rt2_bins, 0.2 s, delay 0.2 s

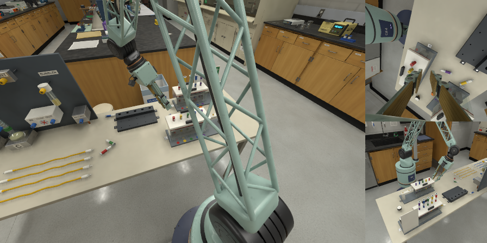R 627 -51 198, -27 -37 -89, 94 9 -33, 29. Base. Camera 50 170 682, 61 -35 -71, -50 -87 0

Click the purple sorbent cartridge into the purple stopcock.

0 141 120 119 156 147 165 212 128 128 128
